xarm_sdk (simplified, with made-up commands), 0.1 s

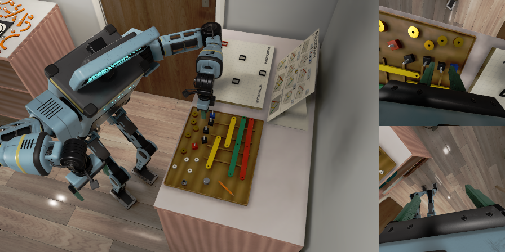R 394 -338 236, 0 0 -100, 0 -100 0, 110. L 443 247 87, 0 0 -100, -38 93 0, 35. Base. Camera 994 -493 1239, -39 45 -80, 78 62 -4
right.set_servo_cartesian([394.2, -338.0, 235.8, -180.0, 0.0, 0.0])
right.set_gripper_position(850)
left.set_servo_cartesian([443.0, 246.5, 86.6, 179.8, -0.1, -158.0])
left.set_gripper_position(270)
base.move(0.0, 0.0, 0.0)

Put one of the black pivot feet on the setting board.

left.set_servo_cartesian([446.8, 248.9, 87.7, 179.8, -0.1, -158.2])
base.move(-0.3, 0.1, 0.0)
